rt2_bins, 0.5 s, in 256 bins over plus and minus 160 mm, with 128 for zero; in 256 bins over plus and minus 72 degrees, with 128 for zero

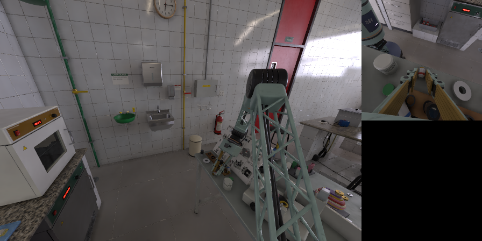R 649 -301 31, -11 56 -82, 98 20 0, 30. Base. Camera 68 180 713, 88 -30 -37, -32 -95 0

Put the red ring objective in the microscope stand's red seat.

0 129 127 135 127 129 128 234 128 128 128
